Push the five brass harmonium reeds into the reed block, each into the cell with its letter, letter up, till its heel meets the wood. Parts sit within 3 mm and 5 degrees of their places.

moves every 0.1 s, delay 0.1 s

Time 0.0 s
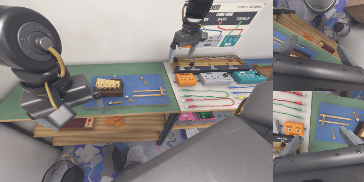C549 R554577368500600500409500459110e598494325 L461570285500600500409500459110e401488268

hold
B500500504
B500500513
B500500527
R498500500 B500500541
R497499500 L497500499 B500500552
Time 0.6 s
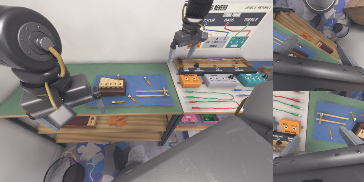C549 R554577368500600500409500459110e599494323 L461570285500600500409500459110e401488270

R497499500 B500500561
R498499500 B500500569
B500500573
B500500577
R499500499 B500500577
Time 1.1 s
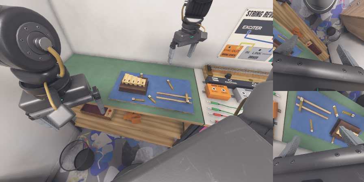C549 R553577368500600500409500459110e600494322 L461570285500600500409500459110e402488271

B500500575
B500500569
B500500563
B500500552
R502500500 B500500542
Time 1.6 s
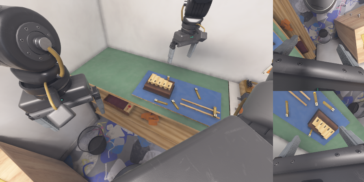C549 R553577368500600500409500459110e599494323 L461570285500600500409500459110e402488270

R502500500 B500500529
R502500500 B500500516
R503500499 L502500501 B503500504
B513500500
L501500501 B527500499
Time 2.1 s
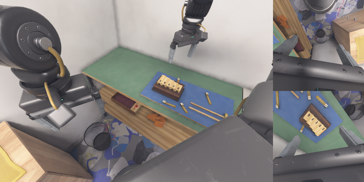C549 R554577368500600500409500459110e597494325 L461570285500600500409500459110e401488268

B540500500
B551500500
B559500500
B562500500
B561500500
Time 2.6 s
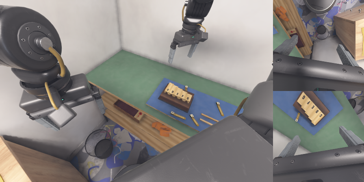C549 R554577368500600500409500459110e599494321 L461570285500600500409500459110e402488265

B558500500
B549500500
B539500500
B527500500
B513500500
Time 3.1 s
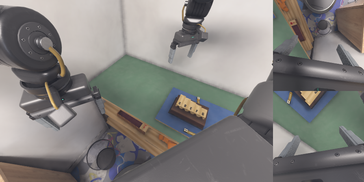C549 R554577368500600499409500459110e599494322 L461570285500600499409500459110e402488266

B502500496
B499500488
B499500476
B500500465
R501502503 B500500456
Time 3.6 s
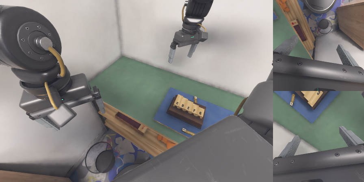C549 R554577368500600500409500459110e596494327 L461570285500600500409500459110e400488268

R502501501 B500500448
B500500440
L502499498 B500500433
B500500427
R501500500 B500500424
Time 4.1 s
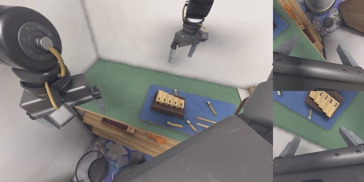C549 R554577368500600500409500459110e595494327 L461570285500600500409500459110e399488266

B500500421
B500500420
B500500418
B500500422
B500500424
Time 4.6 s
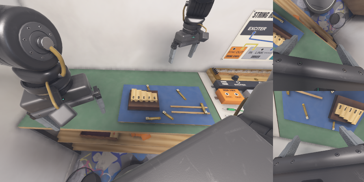C549 R555577368500600500409500459110e595494327 L461570285500600500409500459110e399488265

B500500429
B500500434
B500500441
B500500450
R498499500 B500500459
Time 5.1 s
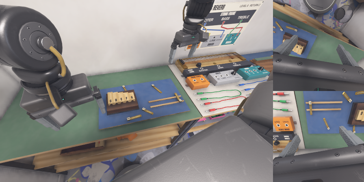C549 R555577368500600500409500459110e596494326 L461570285500600500409500459110e400488266

B500500467
B500500478
B500500489
R498500500 L498500499
hold
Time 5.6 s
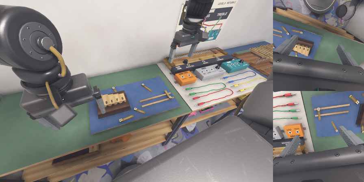C549 R554577368500600500409500459110e597494325 L461570285500600500409500459110e401488268

hold
L500500500
hold
hold
hold
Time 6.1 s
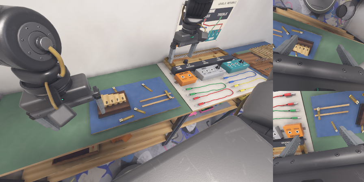C549 R554577368500600500409500459110e597494325 L461570285500600500409500459110e401488268

hold
hold
R501500500
R504499500500501500500
R509499500501502501500
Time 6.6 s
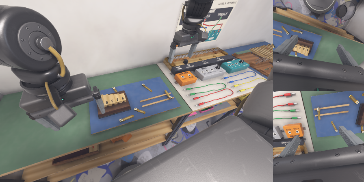C549 R554577368500600500409500459110e598494325 L461570285500600500409500459110e401488268

R513499500501504502500
R517499499501505502500e515501490
R521499499501506502500e517501488
R524500498501506503500e522504486
R526502496501507504500e526508485
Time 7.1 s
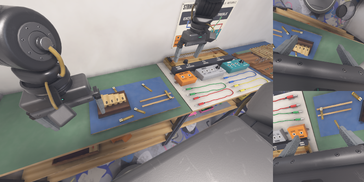C549 R562576368497600502406498466110e604495321 L461570285500600500409500459110e401488268

R528504495501508504500e528510483
R529507494501508505500e529512482
R528510492500509506500e531516481
R526513490500509507500e532521481
R523517488499508508500e533526481
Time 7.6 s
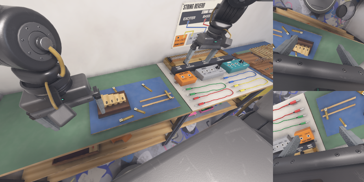C549 R576580365488599504403489480110e618501312 L461570285500600500409500459110e401488268

R519522487499507509500e532530482
R513526487498507510500e529534484
R505530486497506511500e528540486
R497532485496504512500e524544490
R488533485496502513500e520547494
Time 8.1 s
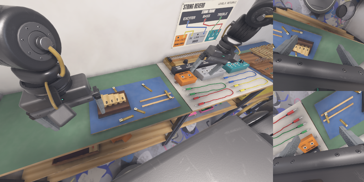C549 R583592358471596503405471492110e634517304 L461570285500600500409500459110e400488268

R479534486496500513500e515550499
R469534486496498513500e509552505
R459532486496496513500e504553510
R450528486496494513500e496551516
R444523486496491512500e490549522
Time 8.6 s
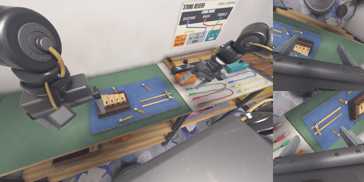C549 R568609351450586496414450492110e640542304 L461570285500600500409500459110e400488268

R439519484497489511500e483546528
R434513484498487510500e476539533
R433508481499485509500e471532535
R433503479500483508500e465524539
R435499476502482506500e461516540
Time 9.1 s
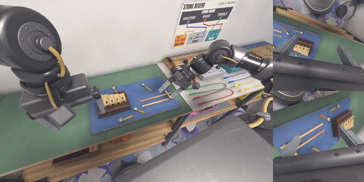C549 R537616343438576480428435477110e631564318 L461570285500600500409500459110e401488268

R439496475503481504500e457507541
R444494473504480502500e454500540
R450493472506480500500e452492538
R457493473507481498500e451484535
R466494475508482497500e452477531
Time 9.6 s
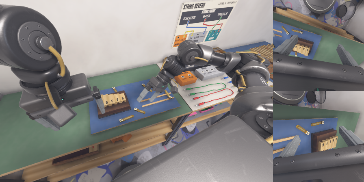C549 R508614330445576465443435450110e609567339 L461570285500600500409500459110e401488268

R473495476509482495500e452470527
R479496479511482494500e452465523
R486497484511484493500e455463518 Le500500500
R492498487511485492500e458462513
R496499492512487492500e461457508
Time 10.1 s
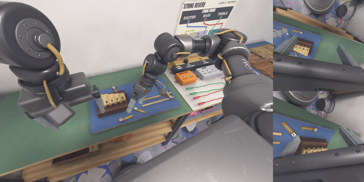C549 R497612320464586465456451425110e585552352 L461570285500600500409500459110e401488268

R500501495513488491500e462458505
R504499500512490491500e467458500
R506498503512491491500e469460497
R508498505512492491500e472462495
R508498507511494492500e475465493
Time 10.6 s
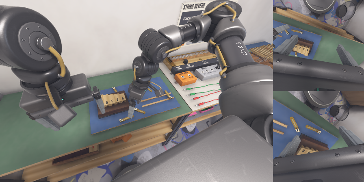C549 R498612319483596479466475410110e567531353 L461570285500600500409500459110e401488268

R508497508510495493500e478468491
R509497509509496493500e482472491
R509497508508496494500e484476491
R508497508507497495500e487480492
R506497507506498496500e490485494
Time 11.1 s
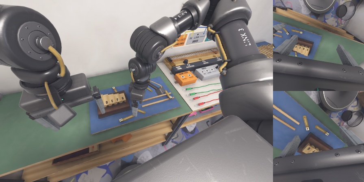C549 R502611323496600494471494404110e557516349 L461570285500600500409500459110e401488268

R505497505504499497500e492488494
R503498503503499498500
hold
R501500501
hold
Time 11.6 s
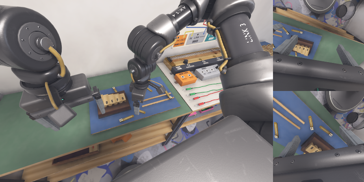C549 R504610325500600500473500404110e553511347 L461570285500600500409500459110e401488268

hold
hold
R496501504500501500460 L497503503500498500460
R492504509500502500460 L492508506499495499460
R485509519500505500460 L484516513497489498460
R477513528500508500500 L477523520496483498460
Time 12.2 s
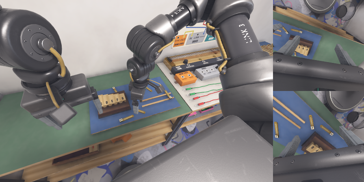C549 R503611327500600500472500404110e552512348 L460571286500600500410500456092e399490269

R470516536500511500500 L472529526495477496460e478520503
R467519540500513500500 L470531527494471495460e475522500
R467519542500515500460e474518503 L471529526494469494460e471527501
R466518542501517500460e471518502 L474528524495468493466e470533501
R466518542501518501460e469519500 L475527524496468493500
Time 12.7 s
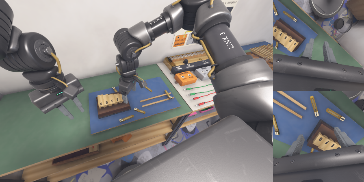C549 R489619344501600499454499411078e543520350 L447585298510599492435500424020e388501271

R466519541501518501465 L475527524497468493500
R466519542501518500500 L476526525498469492500
R466519542501518500500 L475526526499468492500e470540492
R466519542501516500500 L473528528500468491500
R466519541501515501500 L471529530500469491500
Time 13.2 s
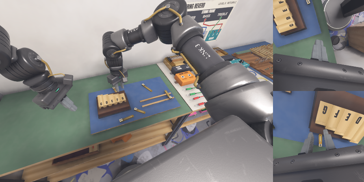C549 R472628365501600499429500429028e525532349 L435598310526596496485500401000e373519269

R469518537501512501500 L472529529501473493500
R475517532501509500500 L474527526501478495500
R484515521501505500500 L481520520502485496500
R491513510 L488512513502491498500
R497508503 L495505506501496499500
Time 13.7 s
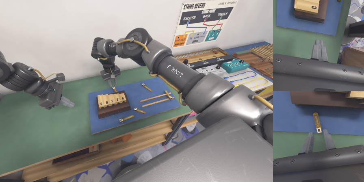C549 R459637382501600499417500444028e503549339 L422612324537592510528499404000e364535265

hold
hold
hold
hold
R500504500
